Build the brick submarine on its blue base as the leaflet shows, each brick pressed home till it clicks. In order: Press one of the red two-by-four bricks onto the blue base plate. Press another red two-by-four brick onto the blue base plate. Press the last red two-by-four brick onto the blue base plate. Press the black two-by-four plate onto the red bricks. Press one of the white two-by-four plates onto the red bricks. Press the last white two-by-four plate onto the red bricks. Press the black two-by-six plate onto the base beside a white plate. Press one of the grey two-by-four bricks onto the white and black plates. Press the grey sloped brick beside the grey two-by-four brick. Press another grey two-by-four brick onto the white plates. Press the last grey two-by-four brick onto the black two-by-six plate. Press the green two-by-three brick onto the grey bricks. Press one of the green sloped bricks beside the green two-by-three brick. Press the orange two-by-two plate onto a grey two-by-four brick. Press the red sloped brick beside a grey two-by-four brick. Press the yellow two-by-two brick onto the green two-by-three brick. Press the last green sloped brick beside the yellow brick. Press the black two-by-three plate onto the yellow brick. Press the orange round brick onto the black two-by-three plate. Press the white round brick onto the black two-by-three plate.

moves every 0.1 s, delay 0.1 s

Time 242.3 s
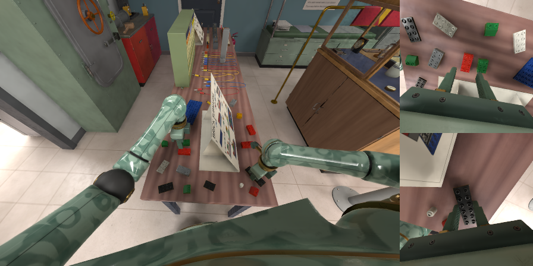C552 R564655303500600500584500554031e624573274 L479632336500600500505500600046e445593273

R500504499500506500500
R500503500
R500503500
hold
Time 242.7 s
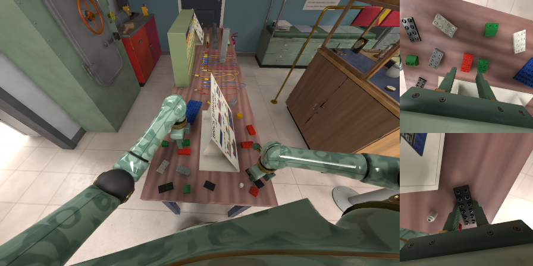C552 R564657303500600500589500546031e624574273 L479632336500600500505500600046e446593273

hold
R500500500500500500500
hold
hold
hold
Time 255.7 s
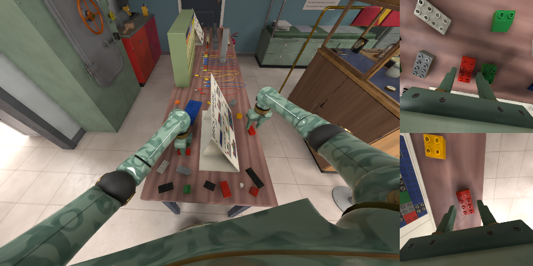C552 R575651373500600500599500516049e591581304 L481651336500600500506500600046e446594272

R500511500 L499509499
R500509499 L500507499
R500506500 L501505500
L500502500
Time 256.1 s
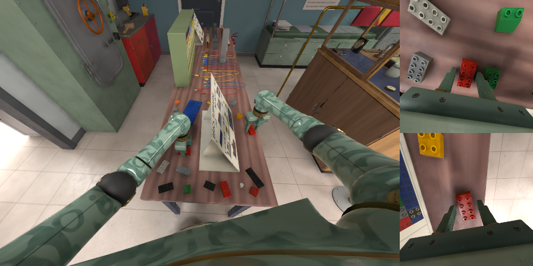C552 R575655373500600500599500516049e588582304 L481654336500600500505500600046e447594272

hold
hold
R500499499500500500460 L500499499500500500460
R500499499500500500460 L500500500500500500460
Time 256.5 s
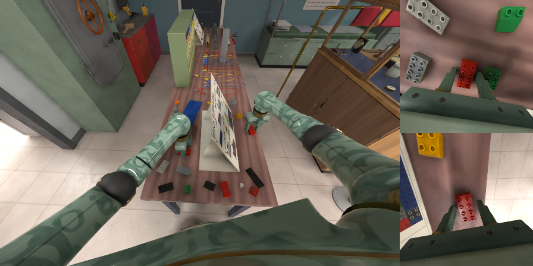C552 R575655373500600500599500516049e588582304 L480654336500600500505500600046e447594272

R500500500500500500460 L500500500500500500463
R500500500
hold
R500499499500500500460
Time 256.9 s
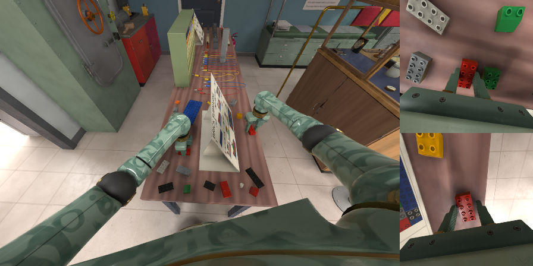C552 R575655373500600500599500516030e588582304 L480654336500600500505500600030e447594272

R500499499500500500490
R500499500500500500490
R500500500500500500490
hold
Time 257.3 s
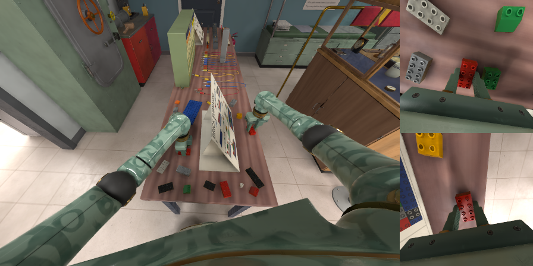C552 R575655373500600500599500516030e588582304 L480654336500600500505500600030e447594272

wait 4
R500495500 L500495500
R499490499500498500500 L500490499501501500500
R498482494500493500500 L497482495501504500500
R497477487500488500500 L494476489500507500500
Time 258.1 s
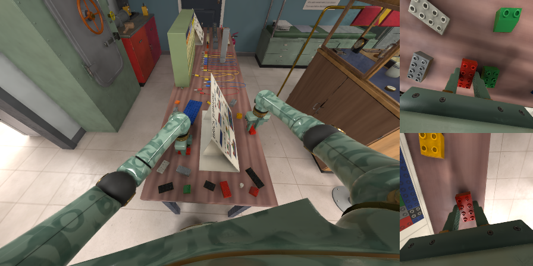C552 R575652372500600500598500519030e591581303 L480651336500600501507499600030e445595271

R493474476500486500500 L487472480499509500500
R489475465500485500500 L481471471499509500500
R487478457499484500500 L476475464499509500500e475518477
R487482454499485500500 L474480460499509501500e459510482
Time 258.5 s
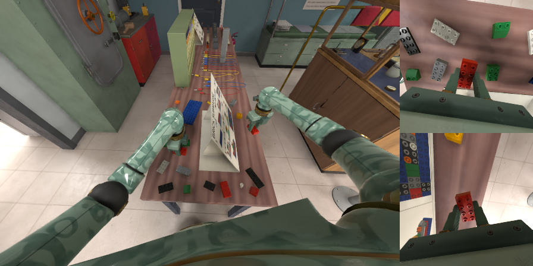C552 R572643363500600501593499536030e601580297 L475641328500600501518499598030e440600266

R486486453499485500500 L473486459499509501500e443498488
R485489452499485501500 L472490457499509500500e435488490
R485491451499485500500 L471494455498509500500e437483486
R485493451499485500500 L472498455498509500500e449488479
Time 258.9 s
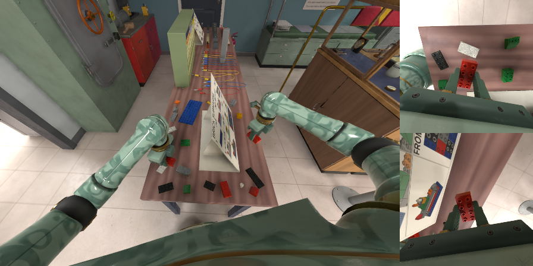C552 R566636341500600501581499559030e616575286 L463633308500600502532498595030e411599256

R485495451499484500500 L476501463498508500500e466496475
R486497451498484500500 L482504470498508500500
R486499452499485500500 L488505480499507500500
R485501453499485500500 L492506489499505500500
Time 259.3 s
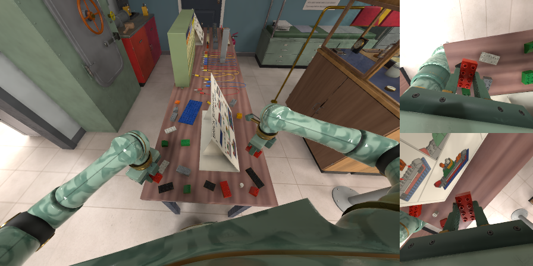C552 R560634323500600501567499574030e620573282 L454634295500600501543500590030e401598248

R487502459499485500500 L496504495500503500500
R490504468499486500500 L499501498500501500500
R494505479500488500500
R496505487500491500500
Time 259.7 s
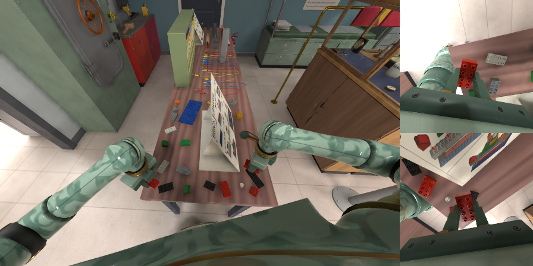C552 R555635304500600500547500588030e622574278 L452635292500600500547500588030e400599245

R498503494
hold
hold
hold
B498504497
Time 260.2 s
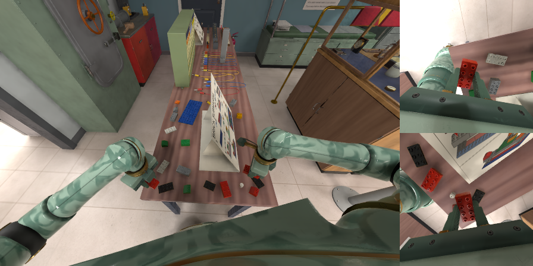C552 R554636302500600500542500591030e622574278 L452635292500600500547500588030e400599245

R500499500500499500500 B495512491
R499499498 B491521484
R498499498500500500500 B488529479
B485536475
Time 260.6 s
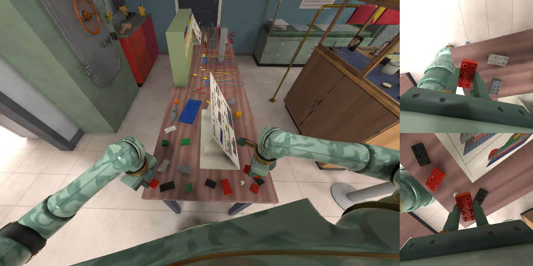C552 R554636302500600500541500591030e620574275 L452635291500600500547500588030e398599244

B483540471
B483542469
B483544469
B482543469
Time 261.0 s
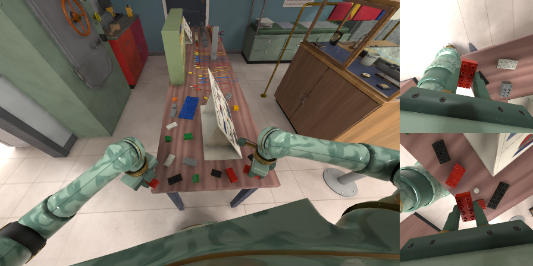C552 R554636302500600500542500591030e622574278 L452635292500600500547500588030e400599245

B483540470
B485536474
B488529479
B491522484
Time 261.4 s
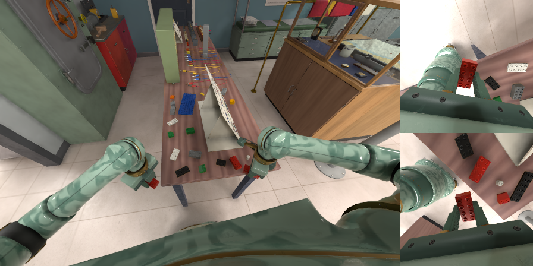C552 R554636302500600500542500591030e621574277 L452635292500600500547500588030e399599245

B495514490
B498506496
B499506496
B499515491
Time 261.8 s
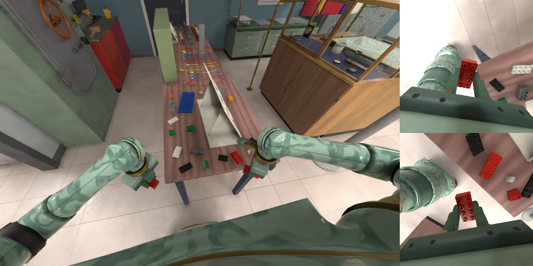C552 R554636302500600500542500591030e622574278 L452635292500600500547500588030e400599245

B499527484
B499537478
B499544473
B499549470
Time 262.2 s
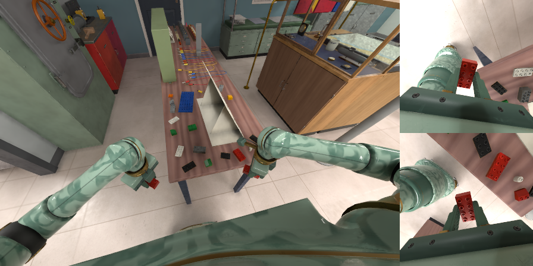C552 R554636302500600500542500591030e620574276 L452635292500600500547500588030e398599245

B499552468
B499553468
B498551469
B498546472
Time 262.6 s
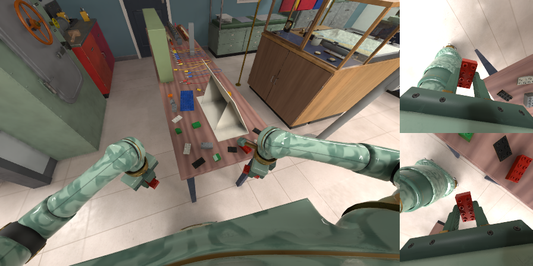C552 R554636302500600500542500591030e622574278 L452635292500600500547500588030e400599245

B499540476
B499532481
B499522486
B500512493
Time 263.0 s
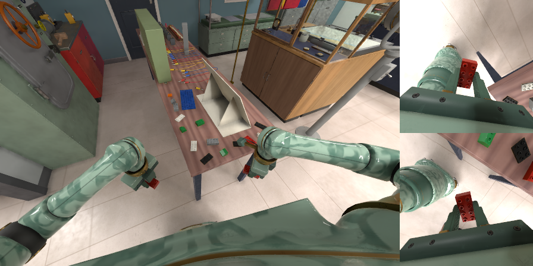C552 R554636302500600500542500591030e622574278 L452635292500600500547500588030e400599245

B501507496
B504513492
B509525483
B513538476
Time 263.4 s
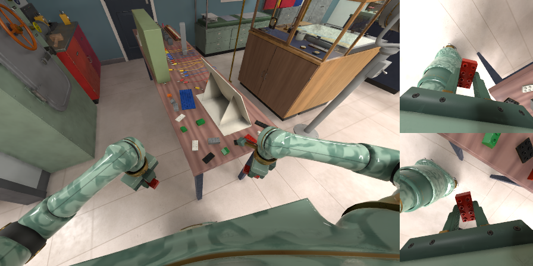C552 R553636302499600500542500591030e619574277 L451635291499600500547500588030e397599246

B516548470
B518554466
B520557463
B520557463
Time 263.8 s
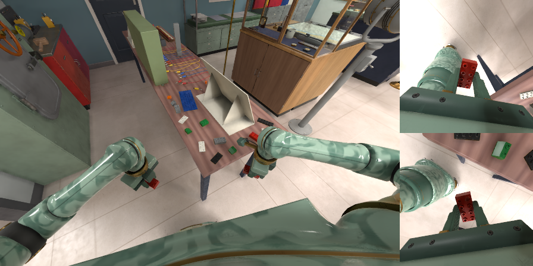C552 R554636302500600500542500591030e619574277 L452635292500600500547500588030e397599247

B518553466
B516546471
B513537476
B508526483
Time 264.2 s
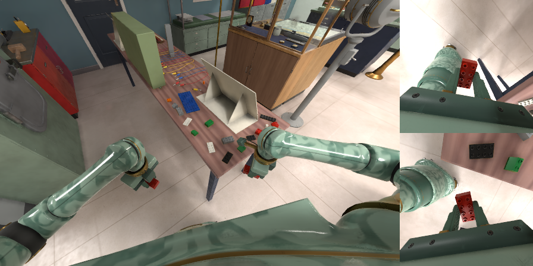C552 R554636302500600500542500591030e622574278 L452635292500600500547500588030e400599245

B504513492
B503506496
B506508494
B511516488
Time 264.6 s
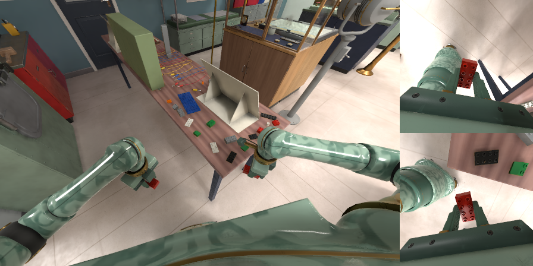C552 R554636302500600500542500591030e621574278 L452635292500600500547500588030e399599246

B517524483
B522531478
B526536474
B528539472
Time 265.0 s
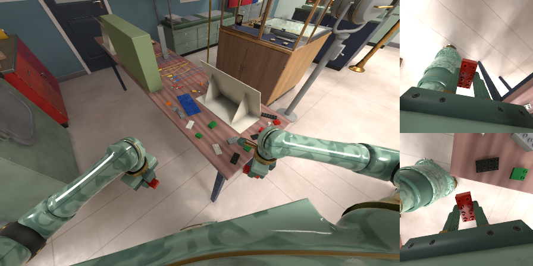C552 R554636302500600500542500591030e620574278 L452635292500600500547500588030e398599247

B530541470
B530541470
B529539471
B526536473
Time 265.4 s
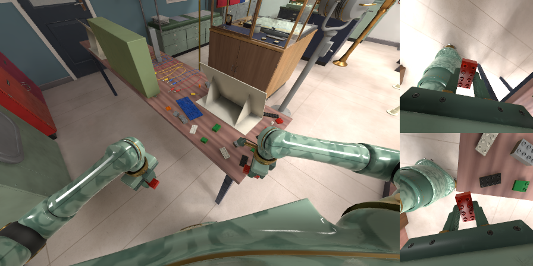C552 R554636302500600500542500591030e620574277 L452635292500600500547500588030e398599247

B523532476
B519527481
B514520486
B508511492
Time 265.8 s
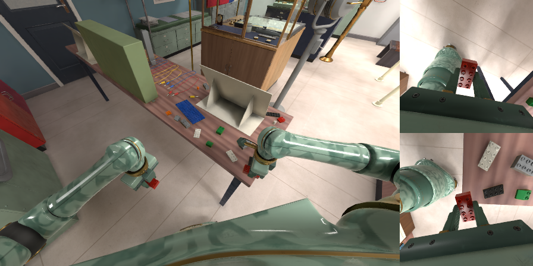C552 R554636302500600500542500591030e622574278 L452635291500600500547500588030e399599245

B503504497
B503503498
B507506494
B512510490
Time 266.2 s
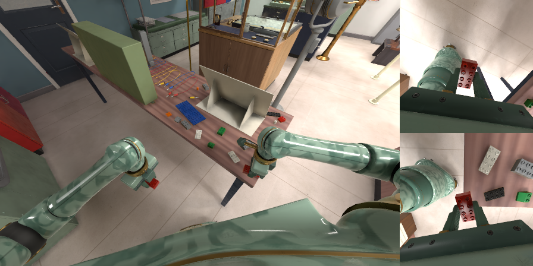C552 R553636302500600500542500591030e621574278 L452635292500600500547500588030e398599246

B517514487
B521517485
B524519482
B527521479
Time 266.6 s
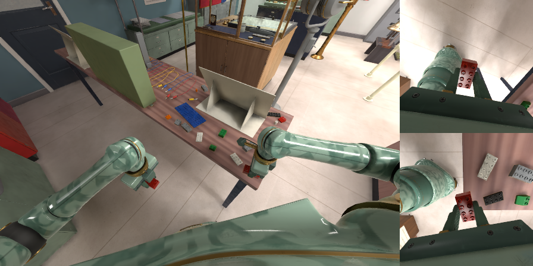C552 R554636302500600500542500591030e622574278 L452635292500600500547500588030e400599245

B529523478
B530525477
B531525476
B531525476
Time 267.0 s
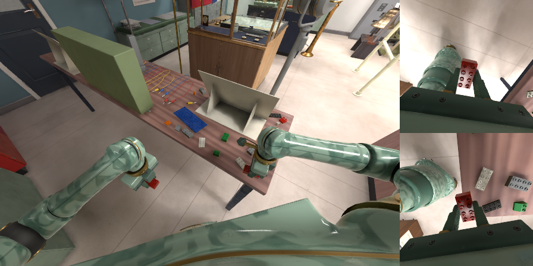C552 R554636302500600500542500591030e621574278 L452635292500600500547500588030e398599247

B531524477
B529523478
B526521480
B523519482
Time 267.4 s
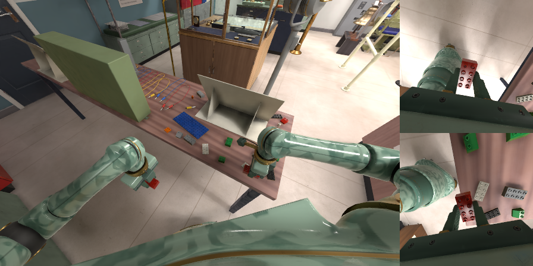C552 R554636302500600500542500591030e622574278 L452635291500600500547500588030e400599244

B520516485
B516513488
B511509492
B507506495
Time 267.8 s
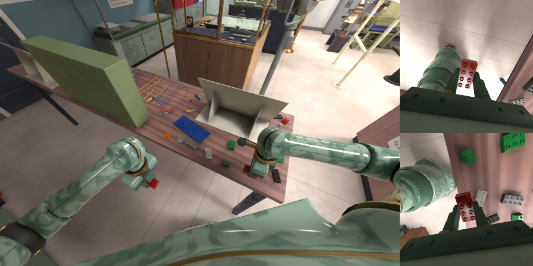C552 R554636302500600500542500591030e622574278 L452635291500600500547500588030e400599244

L501499499
B503501498
B506502496
B510504493
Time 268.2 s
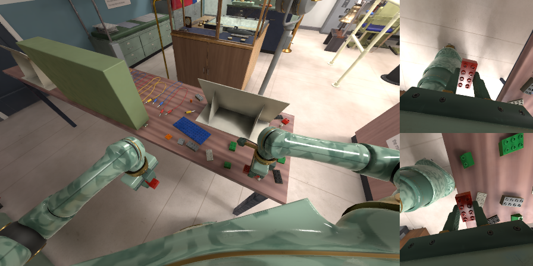C552 R554636302500600500542500591030e621574278 L452635292500600500547500588030e399599246

B515506491
B519507489
B521508487
B524510484
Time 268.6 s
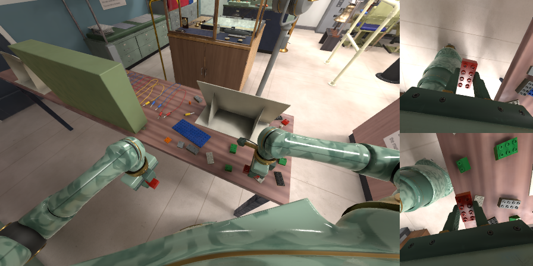C552 R554636302500600500542500591030e622574278 L452635292500600500547500588030e400599245

B527511483
B529511482
B531511481
B532512480
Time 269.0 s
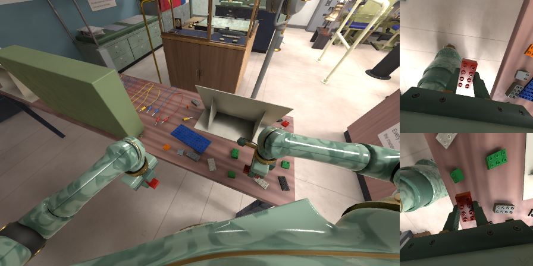C552 R554636302500600500542500591030e622574278 L452635292500600500547500588030e400599245

B532512480
B531512480
B531512480
B530512481
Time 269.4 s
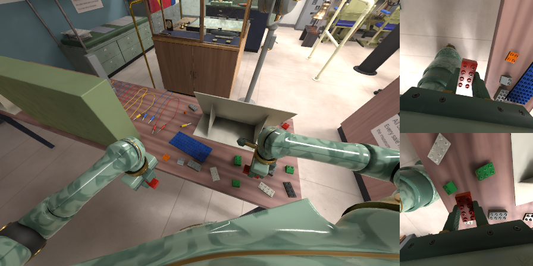C552 R554636302500600500542500591030e622574278 L452635292500600500547500588030e400599245

B528511483
B525510484
B523509485
B520507487
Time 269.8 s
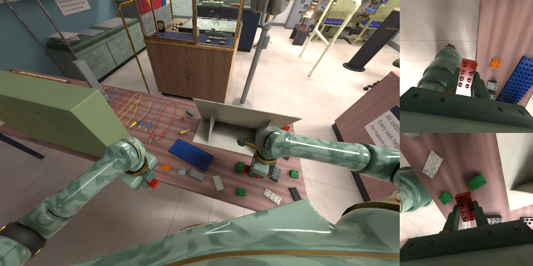C552 R554636302500600500542500591030e622574278 L452635292500600500547500588030e400599245

B517506490
B513505492
B508504495
B504502497
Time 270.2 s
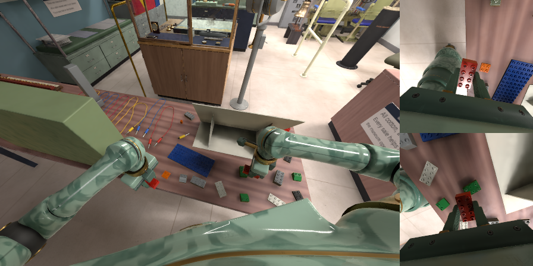C552 R554636302500600500542500591030e622574278 L452635291500600500547500588030e400599245

hold
hold
hold
hold
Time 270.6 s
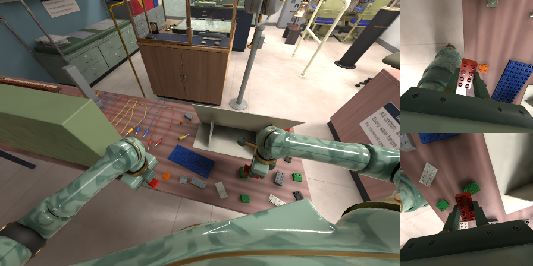C552 R554636302500600500542500591030e622574278 L452635292500600500547500588030e400599245

R491501503 L501498509500498500500
R481503506500501500500 L503495520500496500500
R472504510 L505493530500495500500
R464504512500501500500 L505491537500495500500
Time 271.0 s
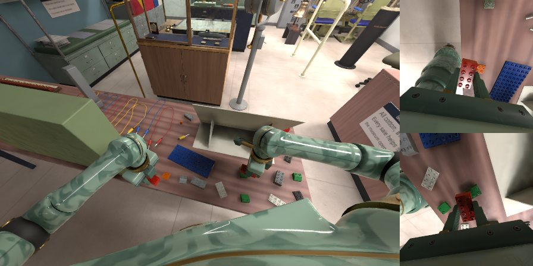C552 R548637304500600500543500591030e615581282 L453634297500600500544500590030e402597251

R459504514 L505492536501495500500e517495523
R456503515501501500500 L505495530501495500500e517498517
R454503515 L503500520501496500500e513500510
R453504515 L501503512501497500500e509502504
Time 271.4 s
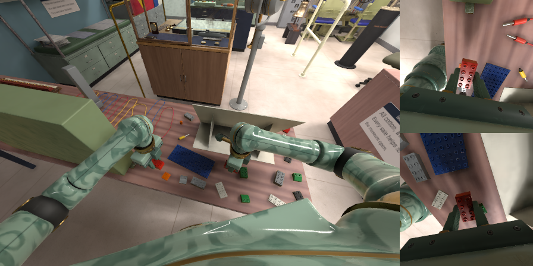C552 R533639309501600500543500590030e602588290 L455632311500600500537501593030e408595259

R454507514500501501500 L500503505
R456509514
R464511512501501500500 L501500499500500500500
R474513509501501500500
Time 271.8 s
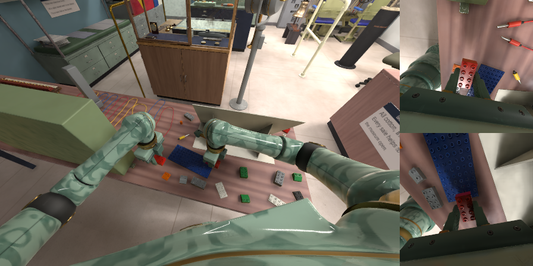C552 R513642315500600500544500590030e582594297 L455633314500600500535500594030e410596260

R485512505 L500499500
R493510502500501501500
R497508500
R499505500
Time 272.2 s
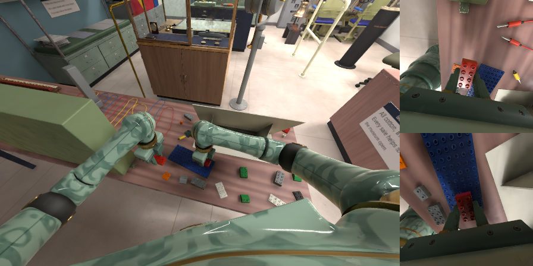C552 R505647318501600500546500589030e573596297 L455633314500600500535500594030e410596260

R500502500
hold
hold
hold
hold
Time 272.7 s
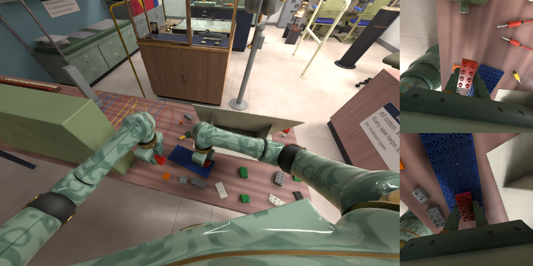C552 R504649318500600500546500589030e573597297 L455633314500600500535500594030e410596260

R500501498500499500500
R500502496
R499504496
R500506498e498505495
R500505500
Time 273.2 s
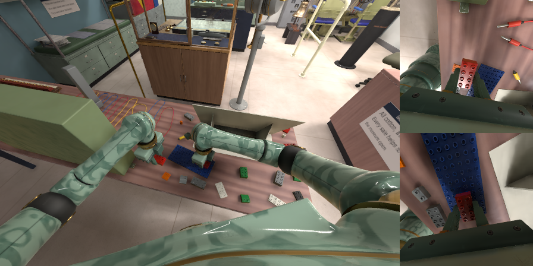C552 R504650317500600500545500589030e573598295 L455633314500600500535500594030e410596260

R500504500
R500503500
R500502500
R500502500
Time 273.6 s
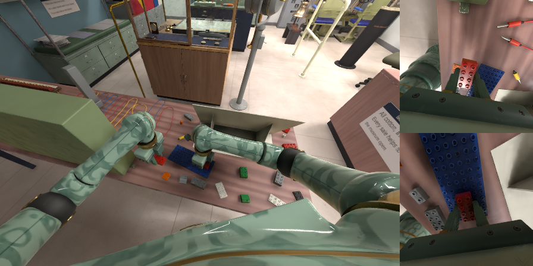C552 R504652317500600500545500589030e572599295 L455633314500600500535500594030e410596260

R500503499
R501505499
R501508499
R501512499
